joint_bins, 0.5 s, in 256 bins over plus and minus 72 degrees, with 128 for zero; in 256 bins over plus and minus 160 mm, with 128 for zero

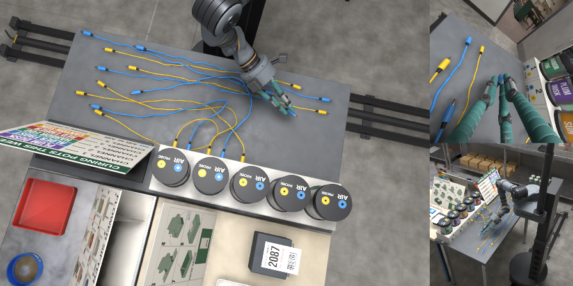R joints -69 103 98 110 -61 -71 78, 402 259 80, 40 77 -50, 23 45 86, 17. Torso joints 949. Base. Camera 773 46 1058, -20 -1 -98, -19 98 3

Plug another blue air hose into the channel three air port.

116 130 128 147 185 89 135 0 128 128 128 128
